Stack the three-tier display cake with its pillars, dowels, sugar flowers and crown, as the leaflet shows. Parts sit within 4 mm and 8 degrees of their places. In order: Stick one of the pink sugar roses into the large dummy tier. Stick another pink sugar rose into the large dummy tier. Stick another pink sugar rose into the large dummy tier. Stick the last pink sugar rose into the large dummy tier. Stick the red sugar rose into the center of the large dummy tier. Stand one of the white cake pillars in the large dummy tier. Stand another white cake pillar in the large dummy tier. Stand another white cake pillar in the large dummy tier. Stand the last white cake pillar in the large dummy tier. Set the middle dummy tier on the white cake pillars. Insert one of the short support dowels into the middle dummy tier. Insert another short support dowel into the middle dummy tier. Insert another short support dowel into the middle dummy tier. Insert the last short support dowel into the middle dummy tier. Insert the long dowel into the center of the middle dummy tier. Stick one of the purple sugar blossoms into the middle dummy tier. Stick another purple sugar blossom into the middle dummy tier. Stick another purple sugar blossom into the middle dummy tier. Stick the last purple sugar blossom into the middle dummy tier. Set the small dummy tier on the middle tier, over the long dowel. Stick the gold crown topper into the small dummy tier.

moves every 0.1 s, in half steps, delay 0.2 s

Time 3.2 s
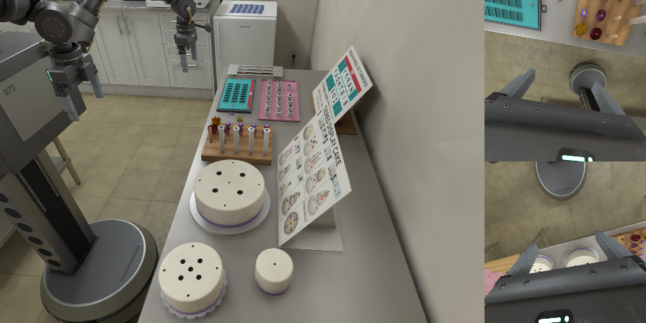C542 R399606428500600500518500598110e392529365 L452624539500600500482500402110e397535564

hold
B500500494
B500500480
L500500497 B500500461
R500500494 B500500446
L501498493 B500500438
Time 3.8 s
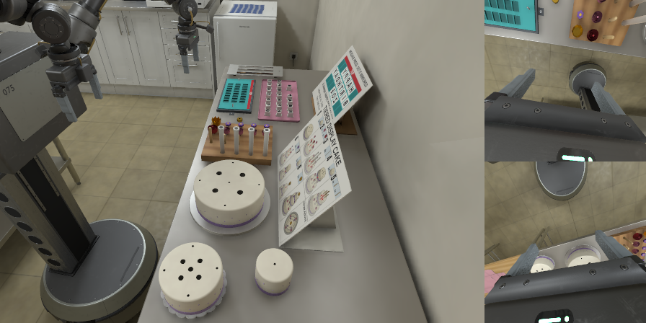C542 R397606424500600500523500597110e387529361 L457624532500600500477500403110e403535560

B500500439
B500500448
B500500464
B501500483
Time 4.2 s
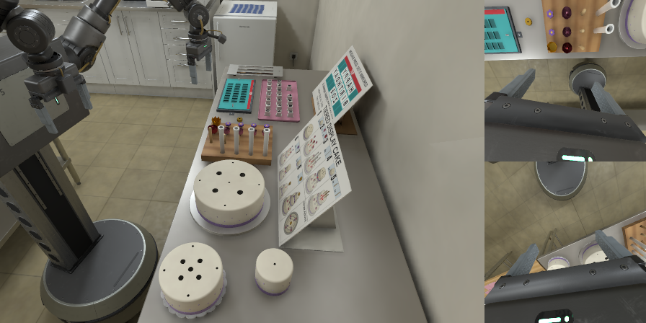C542 R392606410500600500540500592110e372529351 L470624505500600500460500408110e421535545

B508500497
R501500504 L500502506 B521500501
B536500501
B549500500
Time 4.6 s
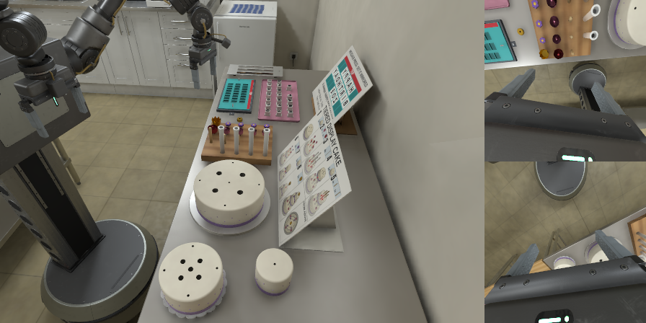C542 R393606409501600500542500591110e372529348 L472623503500600500459500409110e426535541

B558500500
B563500500
B562500500
L499498501 B556500500
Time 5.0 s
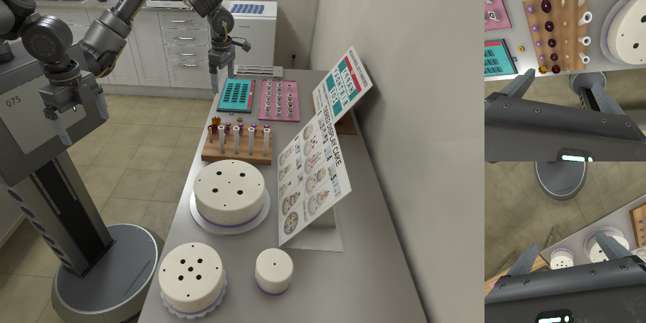C542 R415606399500600500542500591110e392529339 L494624493500600500458500409110e447535532

B547500500
B534500500
B519500500
L491496503 B506500505
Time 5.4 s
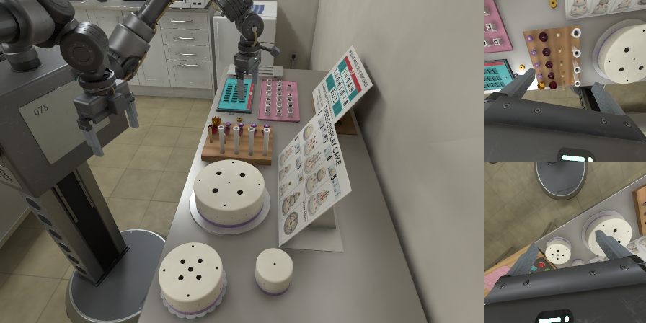C542 R433607390499600500542500591110e410529331 L513624485499600500458500409110e464535523

B500500520
L491496506 B499500539
B500500555
R507502504 B499500561
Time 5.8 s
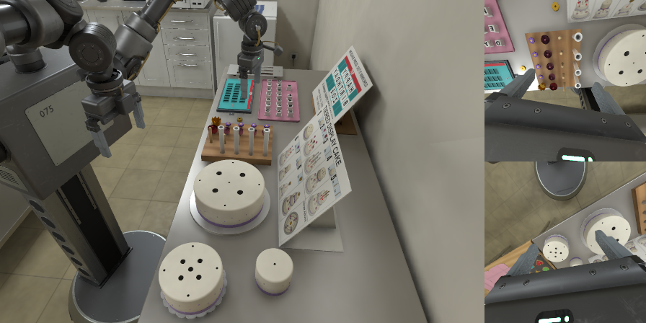C542 R435606393500600500537500593110e416529333 L509623492500600500463500407110e461535528

L503502503 B500500561
B500500552
R494498497 B500500537
L499498496 B500500517
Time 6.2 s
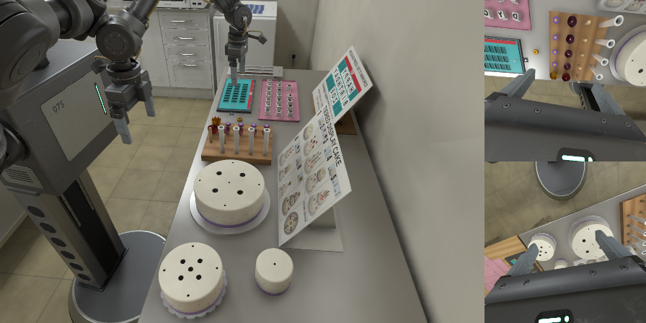C542 R441606407500600500521500598110e432529343 L498624516500600500479500402110e443535543

R500500494 L503500494
L504500493
hold
hold
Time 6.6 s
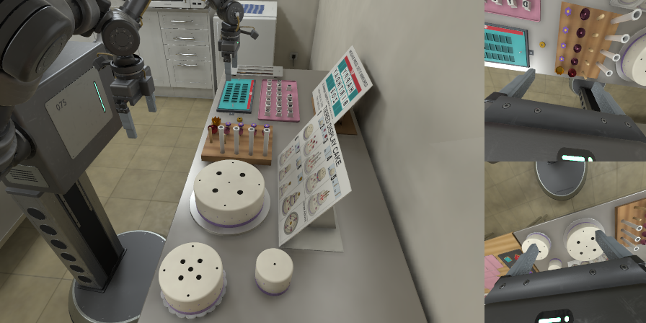C542 R441606408500600500518500598110e434529345 L495624519500600500482500402110e440535545

hold
hold
hold
hold
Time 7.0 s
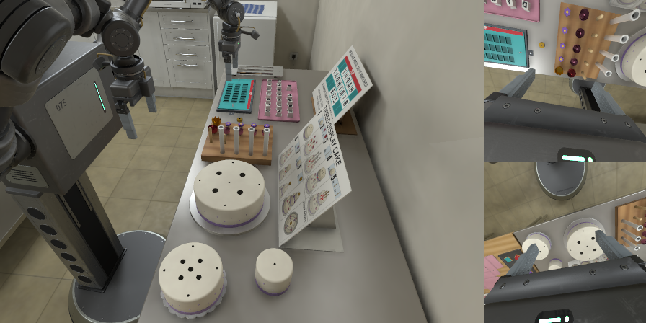C542 R441606408500600500518500598110e434529345 L495624519500600500482500402110e440535545

hold
L497498503
L496496507499498499500
L494494511
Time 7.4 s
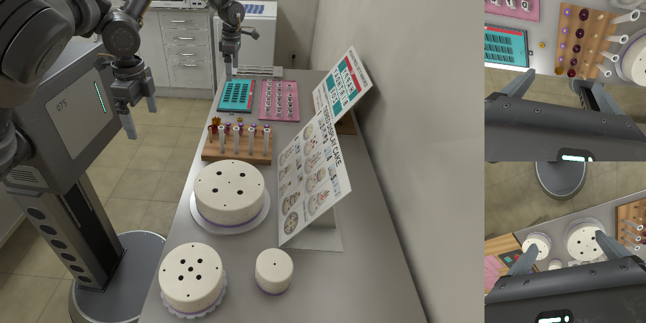C542 R441606408500600500518500598110e434529345 L495624519500600500482500402110e440535545

L493492518497498497500
L489492523497496497500
L487490527494496497500e472500522
L484488530494494497500
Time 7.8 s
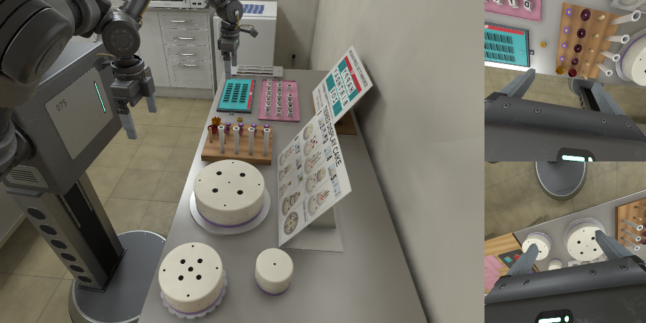C542 R441606408500600500518500598110e434529345 L494622522502600498483499401110e436535548

L483488534493494496500
L477488537493494496500
L474492537492494497500e452512537
L472492537489494497500e447514538
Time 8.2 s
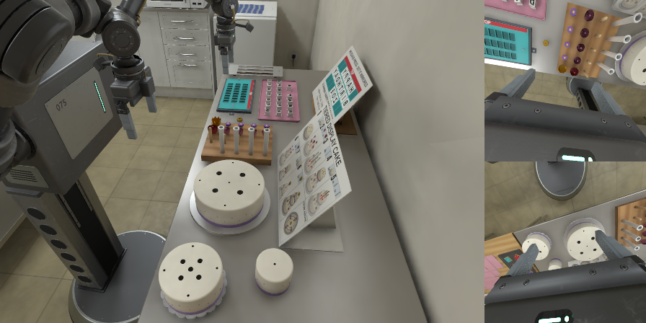C542 R441606408500600500518500598110e434529345 L490620529505600494487494401110e429536554

L470496535487494496500e445520541
L467498532486496494500e443528548
L464506530484496496500e443536548
L466510525482498496500e446542548
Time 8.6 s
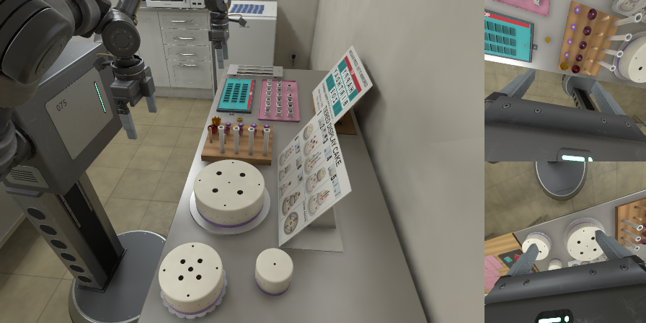C542 R441606408500600500518500598110e434529345 L485619534508599486490487401110e419540561

L466514520480500497500
L469518511479502496500
L467522501477504494500
L472526491475506494500
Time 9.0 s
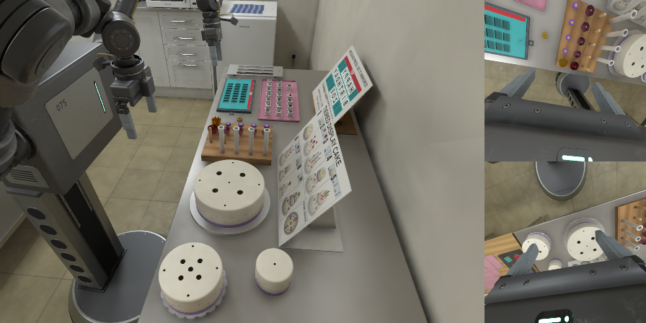C542 R441606408500600500518500598110e434529345 L479622538511596474490475404110e409549570

L475528483475510494500
L479530473475512494500e480578534
L485528462475516494500e491582531
L489526452475520494500e503588528
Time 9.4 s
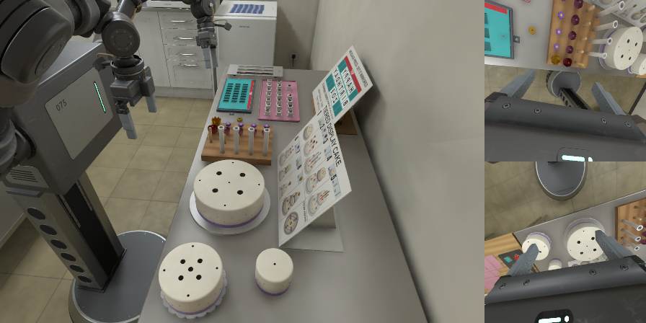C542 R441606408500600500518500598110e434529345 L474627536513590458484460410110e402563578

L492524443476524493500e513584521
L495520432476526490500e523586514
L496514425476530490500e532582510
L499508419479534490500e548574503
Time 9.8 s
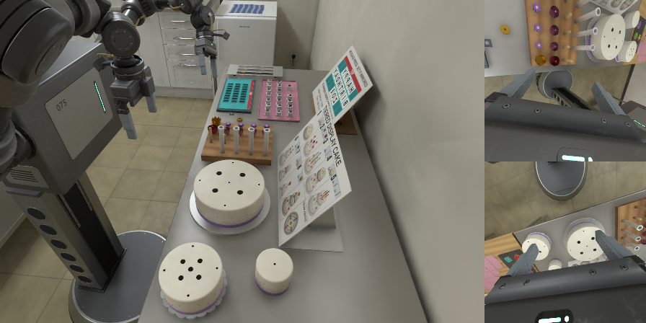C542 R441606408500600500518500598110e434529345 L472632526510581443469448420110e404579583

L499504417480536489500e554564497
L500498412485538487500
L499490411486540486500
L495486412490542484500e575534482
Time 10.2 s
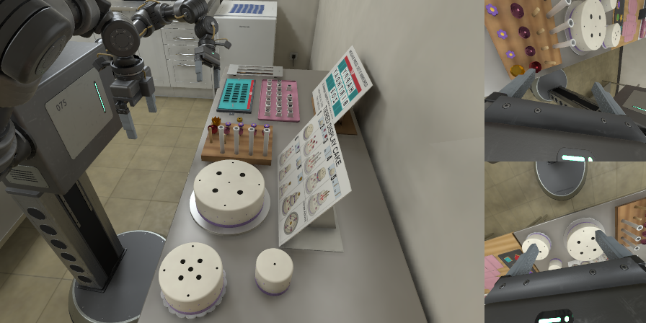C542 R441606408500600500518500598110e434529345 L472633510502573431449442437110e413592583

Re503500500 L493482417492544483500e577520475
L492478421496544482500e577504472
L491474425499544482500e578492468
L488472431504542482500e578478462
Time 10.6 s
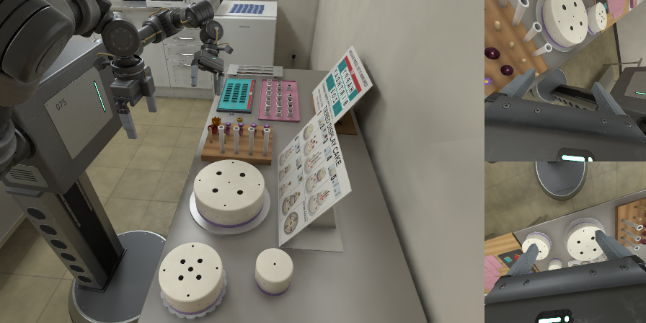C542 R441606408500600500518500598110e434529345 L471629493488570429425447460110e427596579

L485472439507542482500e574466464
L483472446510542479500e567452459
L483472455511540480500e558444459
L483474463514536480500e550438459
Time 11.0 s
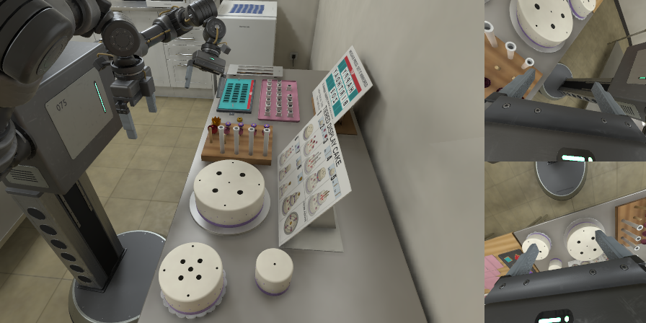C542 R441606408500600500518500598110e434529345 L469625483480574436412457478110e441591572

L483474472517534480500e541430459
L485474479518532479500e531424461
L486476486521530479500e524420459
L487476493523526480500e516418459
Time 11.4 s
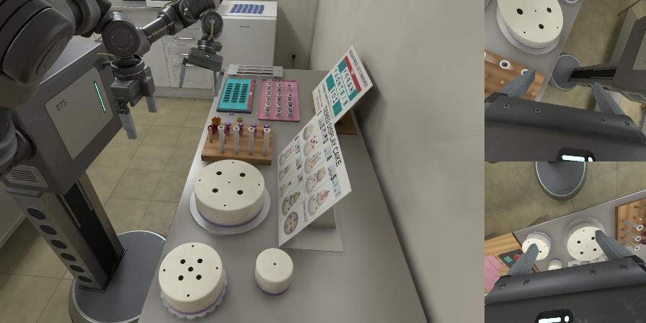C542 R441606408500600500518500598110e434529345 L466620477477583450405470495110e450578564

L490476499524524482500e509418460
L493476504523520483500e500420463
L494476508523518483500e492422466
L494478511523516483500e486424469
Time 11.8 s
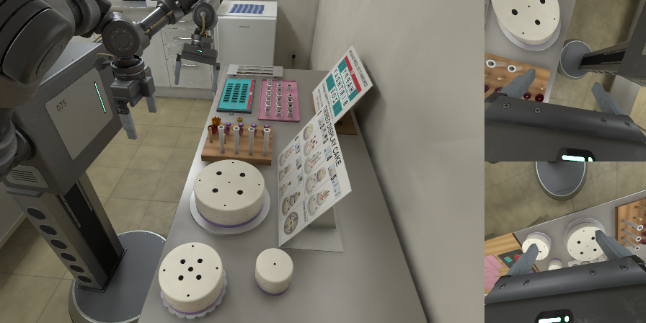C542 R441606408500600500518500598110e434529345 L464615476481592466402482507110e452563557

L494478514521514485500e482428470
L496478516520510486500e478434472
L497478517520508486500e475440474
L497478520518506487500e473446476
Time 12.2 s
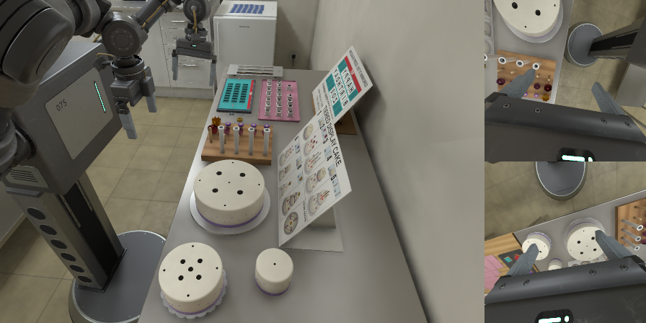C542 R441606408500600500518500598110e434529345 L463611479488597481401491514110e449549551

L497480520517506489500e473450479
L498482518516504490500e473456481
L499484516513504490500e476462481
L499484513511502492500e477468486
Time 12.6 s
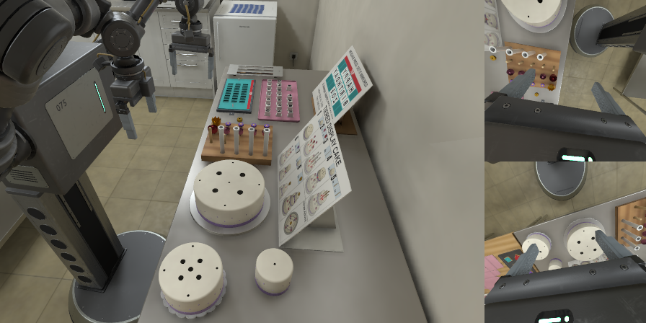C542 R441606408500600500518500598110e434529345 L463608482495600492402496517110e444540547

L499486510509502494500e482474487
L499490510507500496500e484480490
L499494507506500497500
L500496506
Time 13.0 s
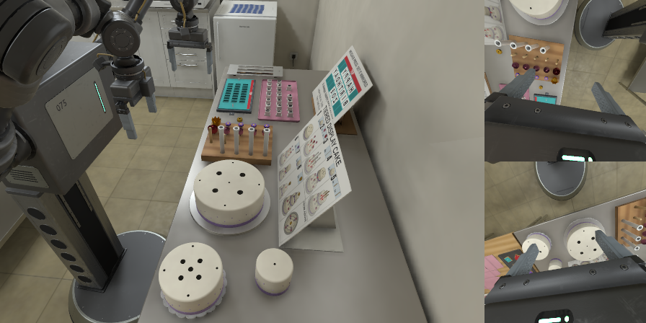C542 R441606408500600500518500598110e434529345 L463605485499600499402499518110e440535545

hold
hold
hold
R500500500500504500500e494494500 L510518504500500500460e500500500
R499500499500510500500e489488500 L520538511500500500460e504504501
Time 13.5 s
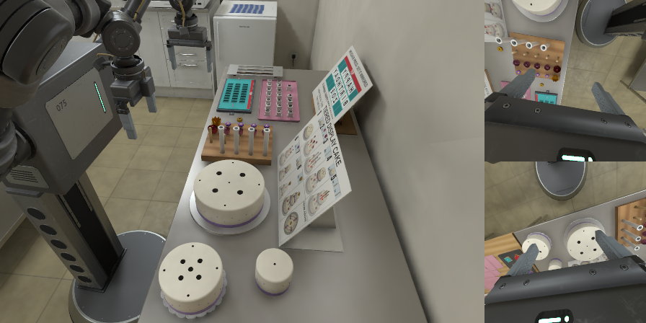C542 R441606408500600500518500598110e434529345 L463605485500600500402500518110e439534544

R501500496500518500500e483484497 L537562520500500500460e518520507
R501502493500524500500 L547578527500500500460e535540513
R504506487500530500500 L556590531500500500463e547554516
R506510480500536500500 L559596534e548558514
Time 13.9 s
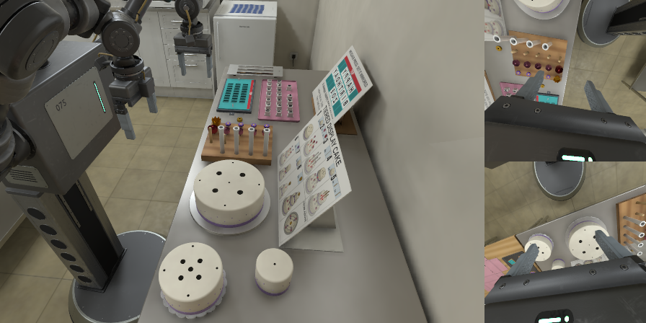C542 R441606407500600500528500596110e432527345 L468614488499600500402499518064e442537545

R507514470500540500500 L561596533e544558513
R507516462500542500500 L558596533500500497500
R509518455500542500500 L556596531
R510520451500540500500 L556594531
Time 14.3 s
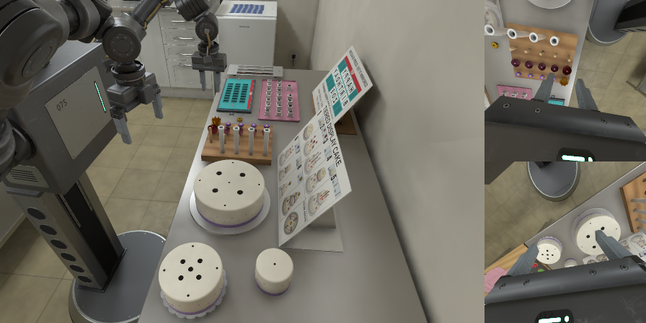C542 R442609403500600500551500586110e433529340 L479633495499600500402499518042e451548548

R513524445500540500500 L558596533
R514528441500542500500 L559598531
R516528436500542500500e490516448 L556598531
R516530434500542500500e478504449 L555598530e533570502
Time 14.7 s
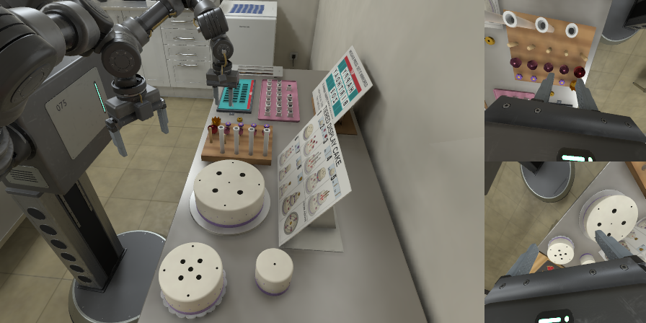C542 R445613393500600500571500570110e433533331 L490650501499600500402499518042e458560549

R516530431500540500500e475506449 L551596529e531578503
R516532428500540500500e482518445 L545594526e527582504
R516532428500540500500e488528442 L532578519e520564500
R517534427500542500500 L521560510e513548501
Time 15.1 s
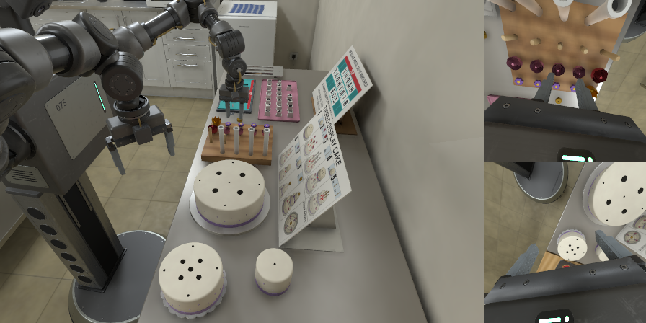C542 R448619380500600500587500549110e430536321 L499668506499600500402499518042e464574549

R516534425500542500500e482526450 L511532503e506528500
R515532427499542499500e473514456 Le501514501
R516530428499542499500e473514459 L500500500
R515530432499540499500e479522459
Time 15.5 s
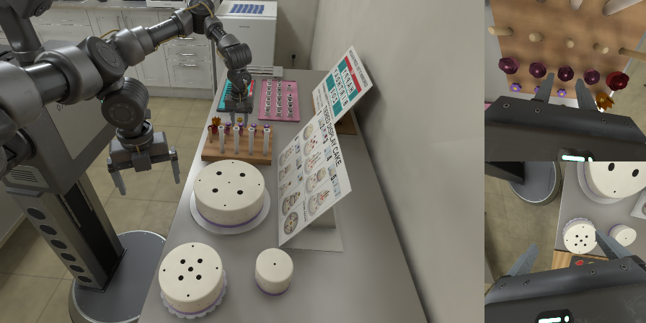C542 R452625367500600501597500523110e427541311 L502677508500600500402500518042e466580549

R514530435500540500500e485528459
R516530436500542500500
R514528441500542500500
R513526445500542500500
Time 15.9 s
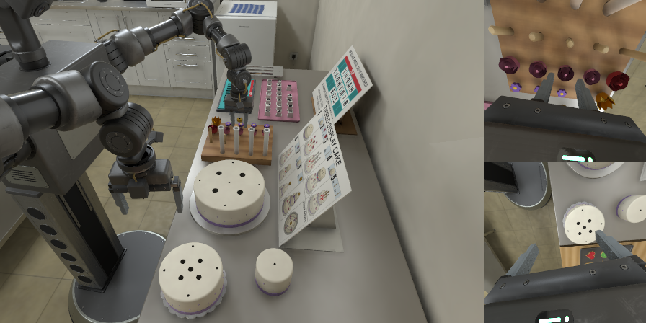C542 R455631354500600500600500496110e423545303 L502676508500600500402500518042e466580549

R510522453500540500500
R510518459499540499500
R509516466499540499500
R507514470497540500500e490500493
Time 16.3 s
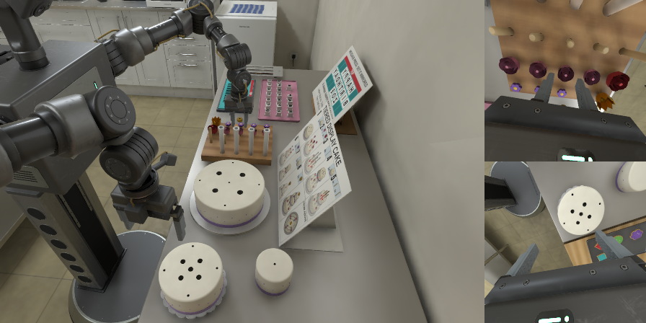C542 R457636345500600501595500470110e421550297 L502676508500600500402500518042e466580549

R504510479500536500500e489490500
R503504489500530500500e490484504
R501502496500522500500
R500500497500516500500
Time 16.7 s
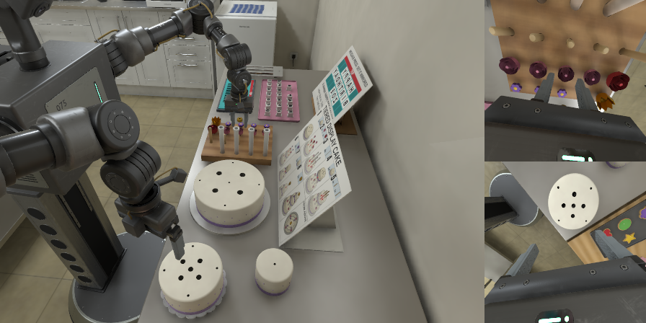C542 R458638340500600500586500448110e419550296 L502676508500600500402500518042e466580549

hold
R500500500500504500500
hold
hold
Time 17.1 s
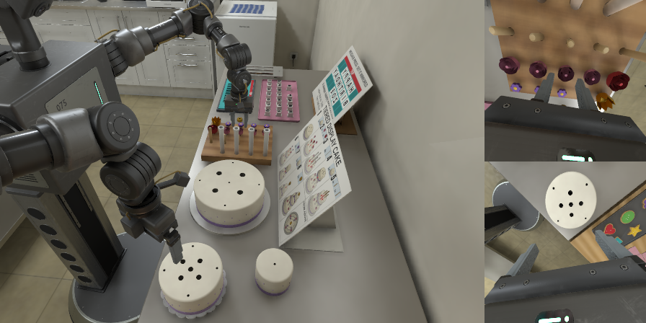C542 R458638340500600500581500442110e419550296 L502676508500600500402500518042e466580549

hold
L500516497
L500532494
L500546494e511534494
